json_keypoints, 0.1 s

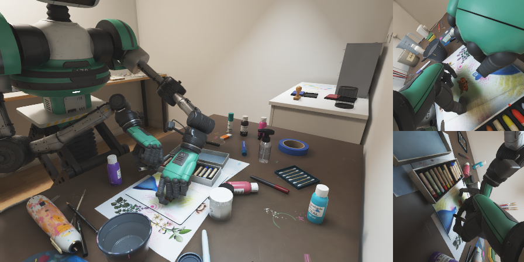R 420 -18 47, 13 -37 -92, 94 35 -1, 0, tips 17 37 106, 19 53 108, 6 45 63, -11 43 56, -22 42 51. L 531 -23 7, 1 -2 -100, 1 100 -2, 36, tips 15 -12 112, 15 -82 114, 6 -44 74, -10 -40 66, -22 -39 60. Base. Camera 863 -397 406, -53 76 -37, 82 57 0
{"right": {"points": [404.7, 27.1, 157.1, 411.0, -21.0, 46.9, 429.8, -14.0, 46.7], "thumb": [17.4, 36.7, 105.5], "index": [19.2, 53.4, 107.8], "middle": [6.5, 45.3, 62.6], "ring": [-10.5, 43.0, 56.3], "little": [-22.0, 41.7, 51.2]}, "left": {"points": [530.3, -20.9, 126.7, 531.4, 5.0, 6.2, 530.7, -51.3, 7.3], "thumb": [14.8, -11.9, 112.1], "index": [15.0, -82.5, 114.3], "middle": [6.0, -43.9, 73.9], "ring": [-10.3, -40.1, 66.0], "little": [-21.7, -39.4, 59.7]}, "base": [0.0, 0.0, 0.000]}

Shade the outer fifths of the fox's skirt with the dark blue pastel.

{"right": {"points": [413.9, 31.0, 154.5, 412.3, -18.0, 44.5, 432.2, -13.9, 44.2], "thumb": [19.5, 53.7, 96.4], "index": [22.8, 35.8, 93.9], "ring": [-10.7, 43.3, 56.1], "little": [-21.6, 41.5, 51.4]}, "left": {"points": [530.5, -20.3, 114.3, 530.8, 7.2, -5.8, 530.0, -48.7, -5.5], "thumb": [15.6, -12.9, 113.0], "index": [15.0, -84.5, 116.3], "middle": [5.7, -44.0, 73.8], "ring": [-10.4, -40.2, 66.2], "little": [-21.5, -39.4, 59.7]}}
